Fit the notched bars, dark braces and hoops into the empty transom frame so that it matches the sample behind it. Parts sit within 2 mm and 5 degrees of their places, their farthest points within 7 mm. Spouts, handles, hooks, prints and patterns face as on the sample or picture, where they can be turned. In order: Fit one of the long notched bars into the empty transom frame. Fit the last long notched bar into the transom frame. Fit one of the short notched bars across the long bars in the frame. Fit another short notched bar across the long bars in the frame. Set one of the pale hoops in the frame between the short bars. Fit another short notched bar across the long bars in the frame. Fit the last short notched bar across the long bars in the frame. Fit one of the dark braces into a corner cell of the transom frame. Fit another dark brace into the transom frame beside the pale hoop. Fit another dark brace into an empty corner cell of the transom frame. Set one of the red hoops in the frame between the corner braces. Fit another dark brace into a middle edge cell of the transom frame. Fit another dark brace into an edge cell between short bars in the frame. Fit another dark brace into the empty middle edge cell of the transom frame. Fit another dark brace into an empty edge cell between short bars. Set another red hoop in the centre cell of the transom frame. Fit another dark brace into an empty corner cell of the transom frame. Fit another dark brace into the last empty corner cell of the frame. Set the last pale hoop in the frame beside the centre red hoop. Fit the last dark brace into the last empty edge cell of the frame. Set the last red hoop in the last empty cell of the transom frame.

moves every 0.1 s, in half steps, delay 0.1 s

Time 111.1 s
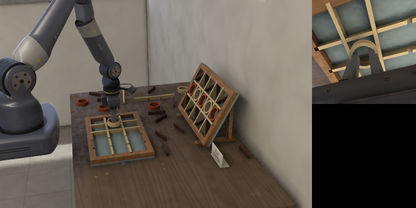C523 R454670610500600501523501403022e433533590

hold
R498506499
R498514499
R499514498
R500508500
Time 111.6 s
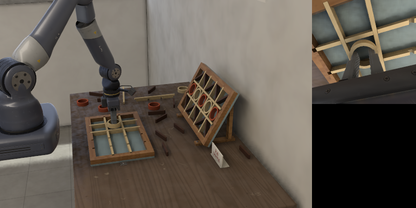C523 R453673610500600500523500403022e434534591

R499504498
hold
hold
hold
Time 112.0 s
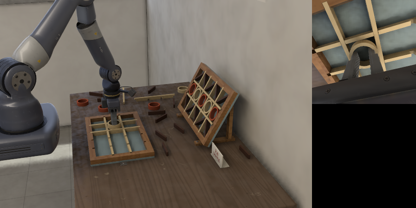C523 R454673610500600501523501403022e434535591

R499502498500462500500
R499504498500422500500
R499504498500406500500
R499504498500408500500
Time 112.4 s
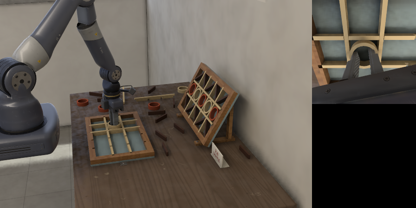C523 R454674610500600501557501418022e435536591

R499504498500406500500
R499504498500408500500
R498504499502408499500
R498504499502406499500
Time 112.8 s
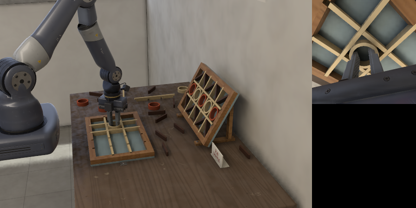C523 R454675610499600500596501474022e435537592

R499504496500408500500
R497504497500408500500
R497504497500406500500
R499504496499408498500
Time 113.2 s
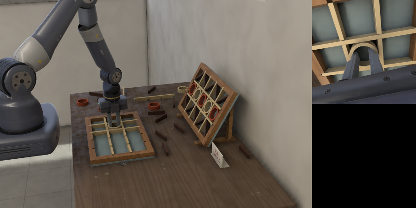C523 R454676610499600500591500542022e436537592

R499504498499408498500
R499504498500408500500
R499504496500406500500
R497504497500412500500
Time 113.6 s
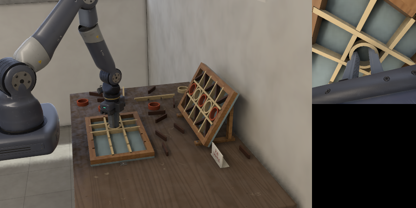C523 R454677610500600500543500590022e436538593

R497506497500446500500
R499508496
hold
hold
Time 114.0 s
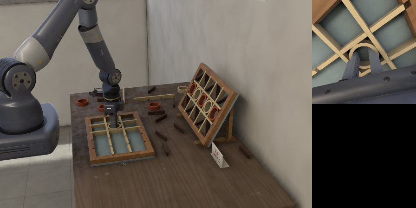C523 R453677610500600500511500599022e436538593

R499504496500500500492
R499502496
R499498498
R500496500500500500500
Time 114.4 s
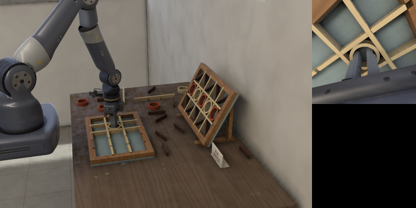C523 R453678610500600500511500599014e436539593

hold
R499498498
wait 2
R499486498
R499474498
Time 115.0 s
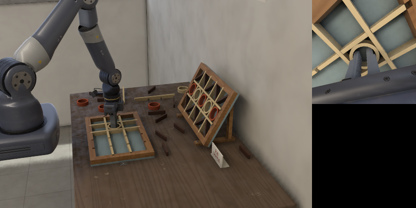C523 R453677610500600500511500599014e436538593

R499464498
R499458498
R499464498
R499474498
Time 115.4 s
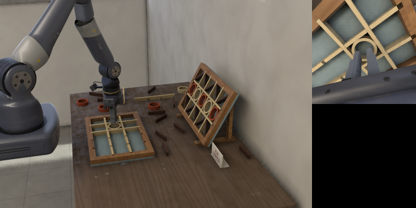C523 R453669610500600500511500599014e432533590

R499486498
hold
hold
hold
B500503500
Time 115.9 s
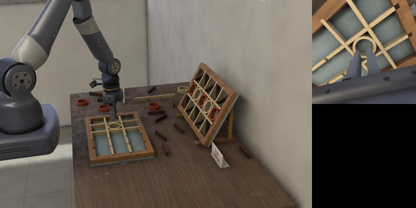C523 R453667610500600500511500599014e431530588

B499513500
B497527500
B496539499
B496549499
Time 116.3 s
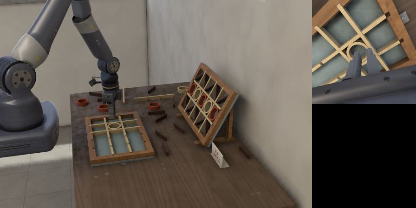C523 R451667617500600500511500599014e429530594

B495556500
B495560500
B495560499
B495558499
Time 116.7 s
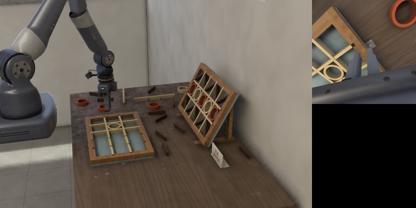C523 R443667641500600500511500599014e422530616

B495550499
B496541500
B498529500
B499515500
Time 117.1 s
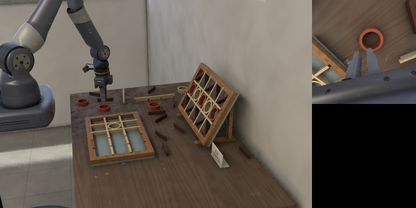C523 R437667661500600500511500599014e415530638

hold
hold
hold
hold
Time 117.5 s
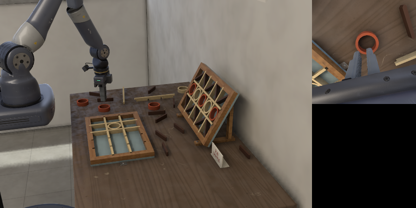C523 R437667662500600500511500599014e414530641

hold
hold
hold
R506494507500510500508
R513492515500524500500
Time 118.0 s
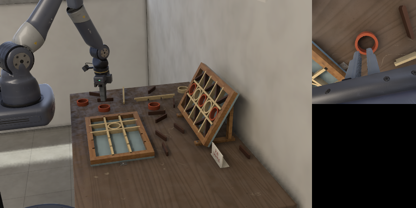C523 R436667662500600500511500599014e414530641

R521492523500536500500
R525494528500546500500
R525498530502554499500
R525500530502556499500
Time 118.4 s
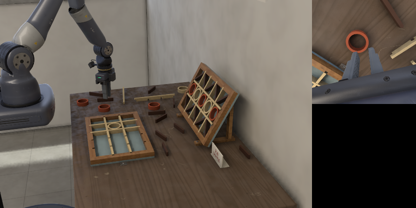C523 R441666668500600500536500593022e414531643

R525500528500556500500
R525500528500558500500
R524502526500556500500
R524502526502556499500
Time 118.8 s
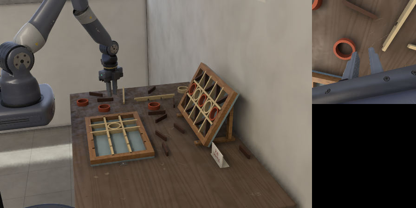C523 R446666674500600500572500569022e416535645

R525504528502556499500
R525504530500554500500
R522508527500550500500
R521510523499542498500
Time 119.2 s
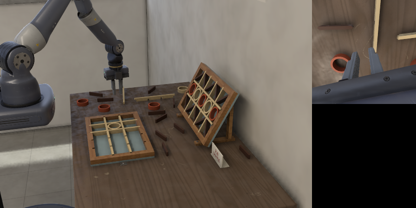C523 R452667681500600500594500534022e418539648

R515510517499530498500
R510508512502518499500
R505504505502510499500
hold
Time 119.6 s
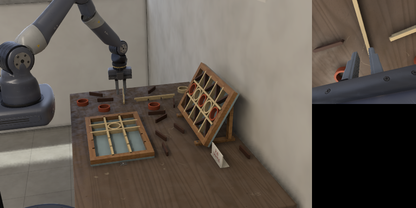C523 R455669686500600500599500510022e420543651

hold
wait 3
R499496496
hold
hold
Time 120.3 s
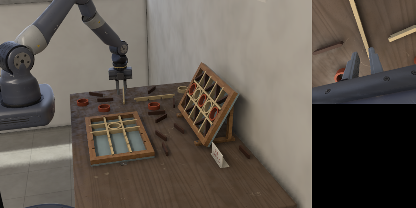C523 R455669686501600500600499509022e420543651

hold
R499502525
R500508552500498500500
R500518566
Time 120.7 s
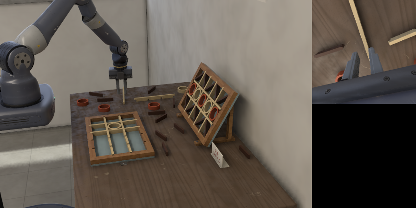C523 R455670690500600500600500509022e420544652

R500526566500498500500
R499532548
R501532525
R500524508
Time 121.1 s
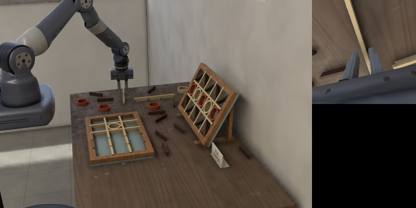C523 R456676702500600500599500510022e419553659

R498516501
R499506498
R499502498
hold
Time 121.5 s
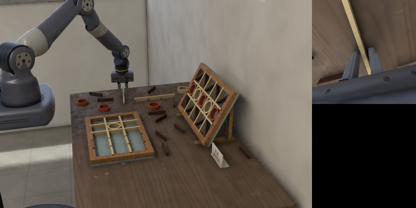C523 R456679703500600500599500510022e420556661

hold
R498498499500500500478
hold
R499498498
hold
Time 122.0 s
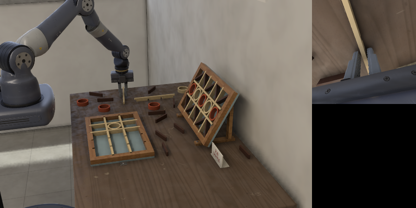C523 R456679703500600500599500510012e420557661

hold
hold
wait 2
R499480496
R498462492
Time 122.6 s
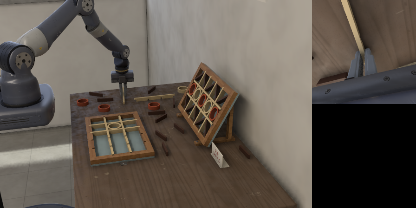C523 R456679703500600500599500510007e420557661

R499452467500508500500
R500454434500516500500
R501464402500526500500
R502478383500534500500
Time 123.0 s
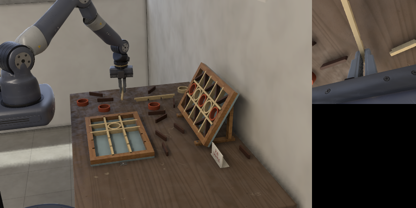C523 R456670693501600500600499502007e419547655

R502486375500540500500
R499490373498544501500
R499492373498548501500
R502494375500550500500
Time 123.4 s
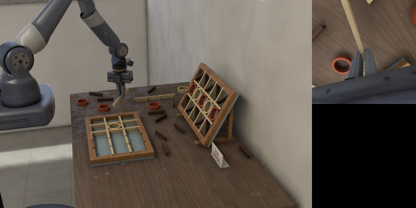C523 R457667666500600500596500471007e422537641

R503496372500552500500
R501496373500552500500
R501498373498552501500
R501498373498550501500
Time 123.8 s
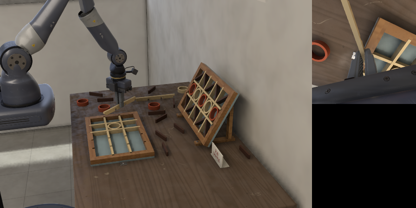C523 R458666638500600501577500436007e426532626

R500500375500548500500
R499502373500548500500
R502502375498546501500
R503502379498540501500
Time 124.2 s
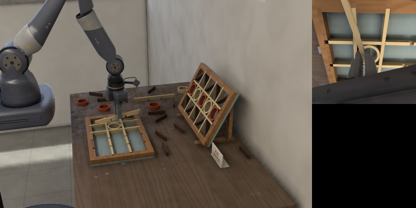C523 R458667611500600501548501412007e429530608

R502506391498534501500
R502508410498526501500
R501510437498516499500
R501512460499510498500
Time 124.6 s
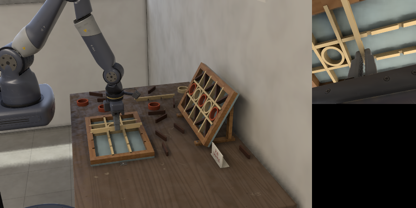C523 R459668589499600500526501403007e430531593

R501508483
hold
R498498501
hold
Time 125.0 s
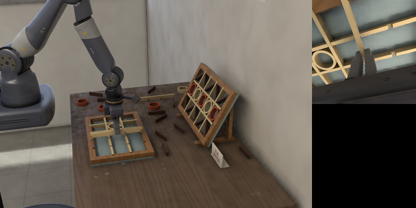C523 R459670585500600500523500403007e431532589

hold
hold
hold
R501500502
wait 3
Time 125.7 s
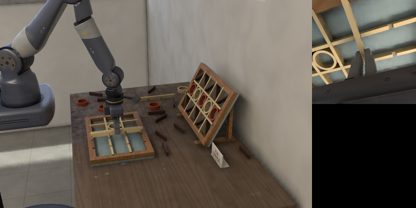C523 R459670586500600500523500403007e431532589

R498508501
R499518502
R501518502
R500510500
R499504498
